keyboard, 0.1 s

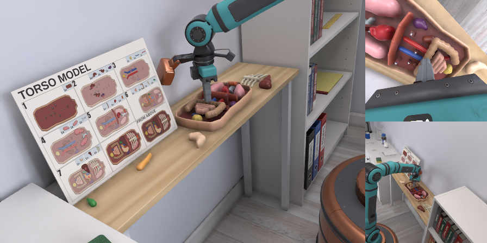R 22 480 1051, 0 100 0, 22 0 -97, 0. Camera 1292, -6 47 88, 99 13 0

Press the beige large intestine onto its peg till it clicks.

-
